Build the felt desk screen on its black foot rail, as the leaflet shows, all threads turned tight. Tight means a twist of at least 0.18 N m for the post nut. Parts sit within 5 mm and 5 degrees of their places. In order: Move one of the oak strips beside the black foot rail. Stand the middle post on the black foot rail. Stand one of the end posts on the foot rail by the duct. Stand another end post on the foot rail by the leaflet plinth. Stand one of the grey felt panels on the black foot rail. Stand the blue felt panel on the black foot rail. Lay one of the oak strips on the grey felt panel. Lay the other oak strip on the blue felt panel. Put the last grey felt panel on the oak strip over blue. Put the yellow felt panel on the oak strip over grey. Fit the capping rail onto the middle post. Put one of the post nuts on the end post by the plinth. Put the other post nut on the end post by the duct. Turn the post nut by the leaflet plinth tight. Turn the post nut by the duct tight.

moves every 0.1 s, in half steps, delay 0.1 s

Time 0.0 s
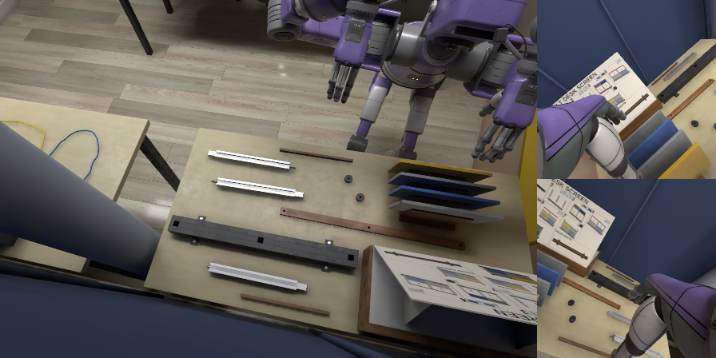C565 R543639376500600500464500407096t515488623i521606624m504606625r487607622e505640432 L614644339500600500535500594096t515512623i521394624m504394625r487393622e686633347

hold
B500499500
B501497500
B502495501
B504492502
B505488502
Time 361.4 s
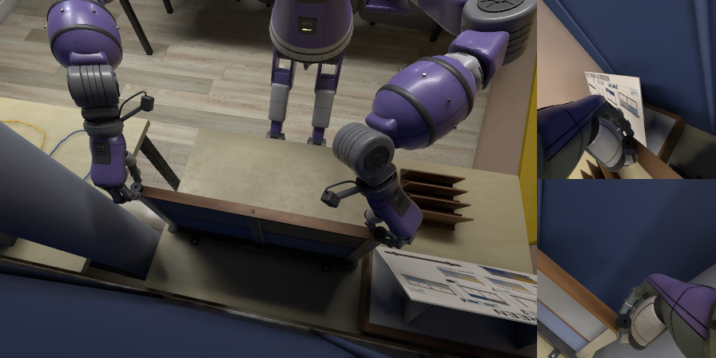C565 R422645310500600500483500402017t514532624i523564625m507563625r490540563e405589407 L550645284500600500427500568017t516469624i524437625m506438625r490459563e588582349

R502500500500588500500m499489496e533478452 L500500500500602500500t501477492i498513496e584508535
R502500500500590500500t504521493i499489497m500490496r500500497 L502500500500602500500t500480493i498511496m500509496r500500497
R502500498500588500500t504519493i498490497m500491496 L502500500502598502500t499484495i499509497m501507497
R502500498502588500500t503517495i498491498m500492497r500501497e555494435 L502500500502594502500t499486496i499507498m501506498r500499497e545520521
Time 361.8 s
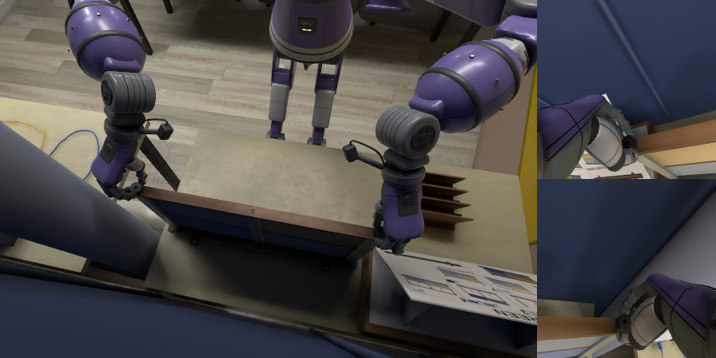C565 R422645310500600500427500432017t514531624i524564625m506562625r490540560e411585398 L549645284501600500494500600016t516469624i523438625m505439625r490459560e606583356

R502500500502586500500t503514496i498493498m500493497 L502500498500588502500t499489496i499506498m501505498r500499497
R502500500502588500500t503513496m500494498r500501498 L502500498500582502500t499490497i499505498m500504498
R502500498500588500500t503512497i499494498r500501499 L502500498500578502500t499491497r500499498
R502500500502580500500t503511497i499495498m499495498r500501499e568514444 L502500498500568502500t499490497
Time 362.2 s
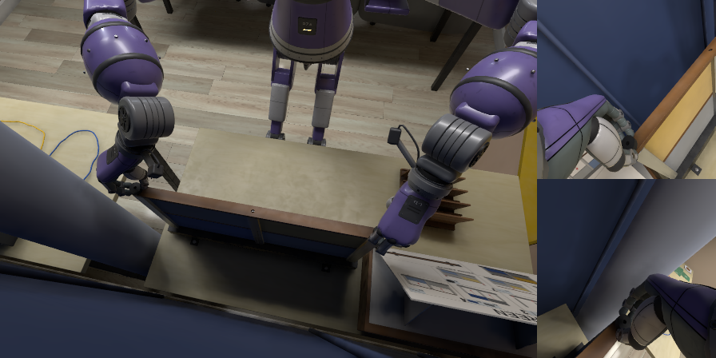C565 R422644310500600500401500489017t515531624i523564625m507562625r490541557e423585384 L550645284501600501556499583017t516470624i524437625m506438625r490458557e612588359

R502500500502570500500r500501499 L500500498500556500500t499487496i499507498m500506498
R502500500500546500500t503510497i499495499 L498500500498536500500t500484495i499508498m500507498
Rt502512497i499494499m500495498 Lt500482494i499509497m500508497r500499500
R500500502t502514496i499493498m500494498 Lt500483495
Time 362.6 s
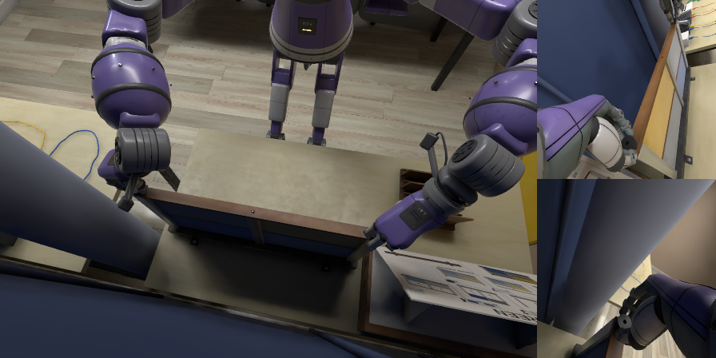C565 R422644310500600500407500536018t515531624i523565625m506562625r490543556e435589375 L550645283500600500584500555017t515470624i524437625m506438625r490458556e611594357

Ri499492498 Lt500484495i498508498
Rt502514496m500493498
Rt502511497i499494498m500495498 Lt500488497i499506499m500506498
R500500500500498500500t501504499i500498499m500498499 L502500500502498500500t500495499i500503499m500502499
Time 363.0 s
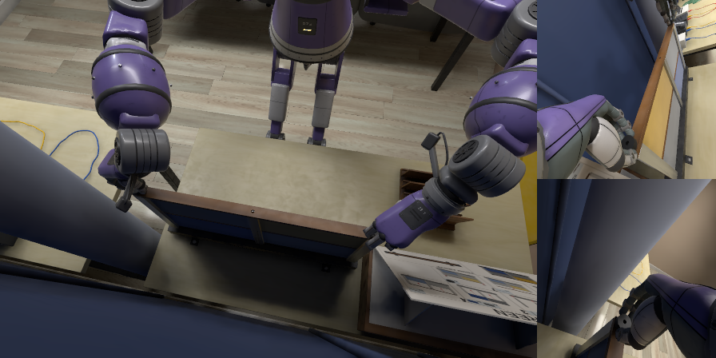C565 R422644310500600500407500537017t515531624i524564625m506562625r490543556e435589375 L550645284500600500584500554017t515470624i524437625m506438625r490457556e611594357

R500500500500492500500t500499500i500501500m500501500 L502500500502492500500t500501500i500500499m500499500
R500500500500478500500t500499500i500501500m500502500 L500500500500478498500t500501500i500499500m500499500
R500500500500460500500t500498500i500502500m500502500 L500500500500462498500t500502500i500498500m500498500
R498500500500436500500t500498500i500502500m500503500 L500500502500442500500t500502500i500498500m500498500e509466511
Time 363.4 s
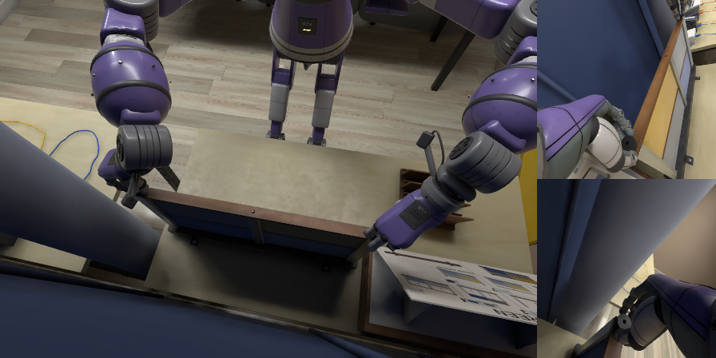C565 R422644310500600500404500527021t516529624i524566625m506563625r490543556e433588376 L550645284501600500578499563020t515472624i525436625m506436625r490457556e611593357

R498500502500416500500t500497500i500503500m500504500e432480558 L500500502500428500500t500503500i500497500m500497500
R500500502500406500500m500503500 L498498502500420500500t500502500
R500500502500406500500i499500500m500503500r500499502e437490566 L496498500500416500500t500501500
R500500500500406498500i500499500r500499505 L498500498500410500500i500499500m500498500r500502504
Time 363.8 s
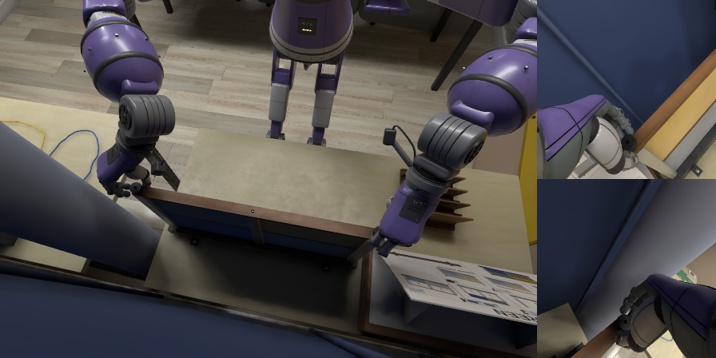C565 R422645310499600500406499466027t516526624i524569625m506567625r490543556e421585387 L550645284501600501536499593026t515474624i525433625m506433625r490457556e612586359

R500500500500404498500t499499500i500499500r500499505 L498500498498406500500r500501505
R498502502500404498500r500499506e451516564 L498500498498402500500i499499500r500501505
R496500502500404500500r500499505 L498498498500398500500t500501500i499499500m500499500r500501505e420484467
R496500500500406500500t500499500r500499505 L498500500500398500500r500501505
